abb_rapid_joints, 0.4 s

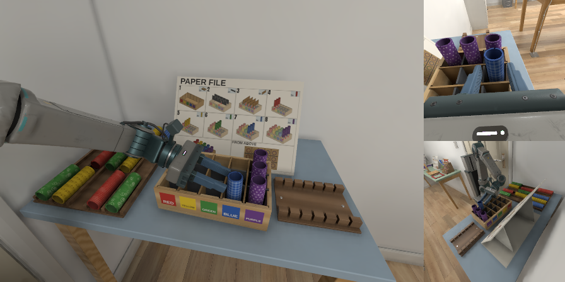R joints -25 2 -31 126 -78 69 -56, 422 -242 107, 6 -93 -35, -100 -6 0, 44. Torso joints 230. Camera 95 -320 427, 80 26 -54, 30 -95 -1
MoveAbsJ [-24.9,2.4,-31.1,126.1,-78.0,69.2,-55.7], vmax, fine, tool0;
g_MoveTo 43.8;
Set_torso [230.3];

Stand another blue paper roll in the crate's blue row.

MoveAbsJ [-33.7,5.8,-30.3,112.7,-56.2,78.8,-53.3], vmax, fine, tool0;
